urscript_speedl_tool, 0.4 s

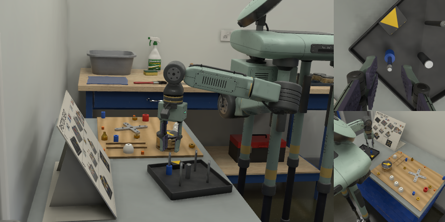R 35 451 1277, 0 100 0, 94 0 -35, 33. Base. Camera 1415, 1 25 97, 100 -5 0

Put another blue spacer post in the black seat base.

speedl(in_tool([0.071, -0.105, -0.050, 0.00, 0.01, -0.40]), a=5)
rq_move(178)
set_base([0.000, 0.000, 0.000])
